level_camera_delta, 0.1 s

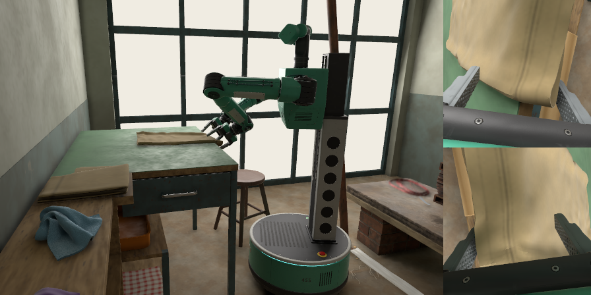R -76 420 1909, -63 54 -56, -55 -82 -18, 95. L -39 419 1781, -83 54 11, 55 82 16, 95. Base. Camera 1225, 0 25 97, 100 -1 0

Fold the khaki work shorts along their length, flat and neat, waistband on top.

R496500499 L495500499 B500500500
